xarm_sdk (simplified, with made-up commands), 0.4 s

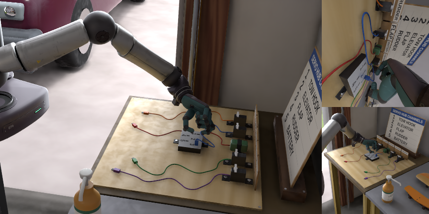R 613 325 56, 27 -82 -50, 94 34 -6, 11, tips 17 28 107, 18 66 108, 6 44 74, -10 40 66, -22 39 60. Camera 1027 -842 833, -37 79 -48, 89 45 4
arm.set_servo_cartesian([613.2, 325.5, 55.6, -173.5, 60.1, 115.7])
arm.set_gripper_position(99)
arm.move_thumb(17.5, 28.4, 106.7)
arm.move_index(17.5, 65.7, 107.5)
arm.move_middle(6.1, 43.5, 74.4)
arm.move_ring(-9.8, 40.3, 65.6)
arm.move_little(-21.5, 39.3, 60.0)

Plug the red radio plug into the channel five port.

arm.set_servo_cartesian([547.9, 328.9, 82.7, -171.8, 42.4, 129.9])
arm.set_gripper_position(100)
arm.move_thumb(17.5, 27.8, 106.9)
arm.move_index(17.5, 65.9, 107.7)
arm.move_middle(6.1, 43.4, 74.6)
arm.move_ring(-10.5, 40.4, 65.7)
arm.move_little(-21.3, 39.3, 60.0)
